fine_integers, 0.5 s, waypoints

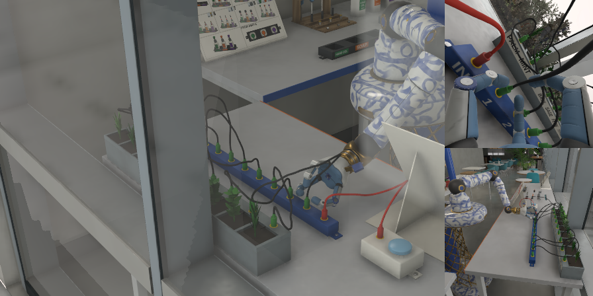R 629 223 72, 98 12 -14, 17 -85 50, 36, tips 0 -26 133, 23 13 133, -22 13 133. Base. Camera 1644 1354 1013, -50 -73 -47, -81 59 -5
62888,22346,7162,20734,6981,18659,3566,0,-2598,13283,2253,1269,13258,-2211,1301,13276,0,0,0

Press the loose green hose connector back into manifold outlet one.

59297,20651,8061,20732,6981,18661,4152,0,-2898,13283,2454,1470,13259,-2511,1401,13276,2,-4,-2
